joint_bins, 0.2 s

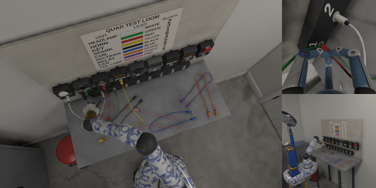R joints -13 46 36 81 -80 46 -94, 671 314 63, 69 -1 -73, -73 0 -69, 0, tips 0 -6 130, 8 4 134, -9 3 134. Torso joints 477. Base. Camera 258 120 1225, 30 -10 -95, -31 -95 0

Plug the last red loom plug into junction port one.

128 128 128 128 128 128 128 24 128 128 128 128 128 128 128 128 128 128 128 128 128
